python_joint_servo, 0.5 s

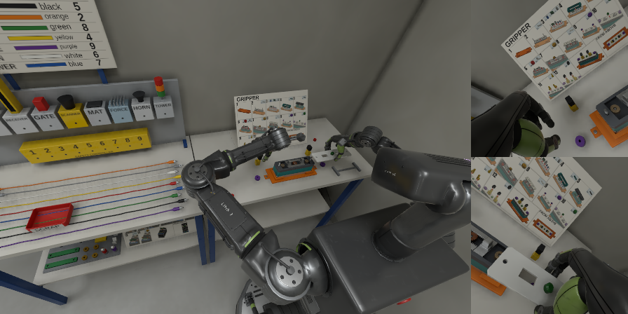R joints 49 60 -36 116 53 -87 41, 490 -304 126, 0 -2 -100, 100 -2 0, 50, tips 14 13 124, 23 78 125, 6 79 125, -10 43 56, -22 42 51. L joints 94 28 -85 106 59 -87 77, 514 52 165, -1 -1 -100, -100 1 1, 5, tips 15 -33 124, 16 -61 125, 6 -44 74, -10 -40 66, -22 -39 59. Torso joints 351. Base. Camera -40 387 815, 65 -24 -72, -29 -96 7
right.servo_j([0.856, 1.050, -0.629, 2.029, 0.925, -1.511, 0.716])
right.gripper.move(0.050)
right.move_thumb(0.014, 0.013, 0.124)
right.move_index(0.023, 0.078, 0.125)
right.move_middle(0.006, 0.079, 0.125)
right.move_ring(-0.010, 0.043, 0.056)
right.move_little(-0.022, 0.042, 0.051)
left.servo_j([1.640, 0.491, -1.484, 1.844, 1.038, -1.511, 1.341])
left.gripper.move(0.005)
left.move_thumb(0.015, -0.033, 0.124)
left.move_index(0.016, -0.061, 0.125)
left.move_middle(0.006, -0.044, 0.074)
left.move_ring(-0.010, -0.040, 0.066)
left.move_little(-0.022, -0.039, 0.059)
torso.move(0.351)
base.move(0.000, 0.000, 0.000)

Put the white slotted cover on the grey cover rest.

right.servo_j([0.628, 1.388, -0.494, 1.911, 1.181, -1.182, 0.471])
right.gripper.move(0.036)
right.move_thumb(0.016, 0.037, 0.120)
right.move_index(0.022, 0.066, 0.123)
right.move_middle(0.006, 0.066, 0.122)
right.move_little(-0.022, 0.042, 0.050)
left.servo_j([1.588, 0.149, -1.533, 1.605, 0.943, -1.522, 1.458])
left.move_index(0.015, -0.061, 0.125)
